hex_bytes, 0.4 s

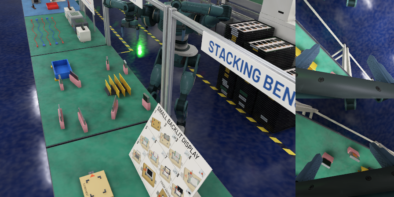R -125 726 1919, 0 100 0, 89 0 -45, 110. L 170 648 1693, 0 100 0, 89 0 -45, 110. Base. Camera 960, 0 55 83, 100 0 0

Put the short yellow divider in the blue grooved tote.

800800800800800800000800800800800800800000BD95F3ABC
